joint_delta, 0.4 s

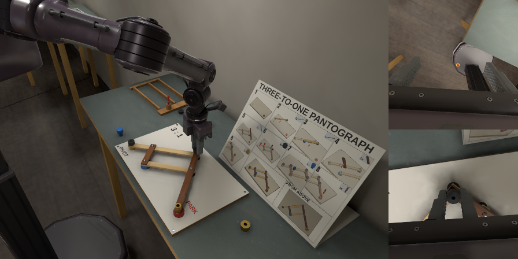R joints 67 79 -100 91 -58 -5 125, 380 -467 58, 0 0 -100, -39 -92 0, 23. L joints -29 130 34 116 -72 29 142, 429 291 355, 0 0 -100, 0 -100 0, 110. Torso joints 889. Base. Camera -227 -935 704, 63 50 -60, 61 -79 -1

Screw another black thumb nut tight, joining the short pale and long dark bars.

R499500500500501501504518 B500500500
